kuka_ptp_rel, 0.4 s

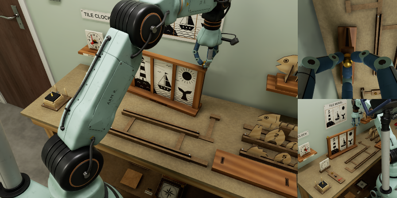R joints 22 28 61 4 82 -166, 531 -208 273, 0 1 -100, -81 59 0, 15, tips 0 -15 146, 14 7 146, -13 7 146. Torso joints 201. Base. Camera -248 -314 754, 68 31 -66, 40 -91 -1

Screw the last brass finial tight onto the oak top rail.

PTP_REL {A1 -0.04, A2 0.06, A3 1.20, A4 0.01, A5 -1.26, A6 -0.06}
GRIP(0.0)
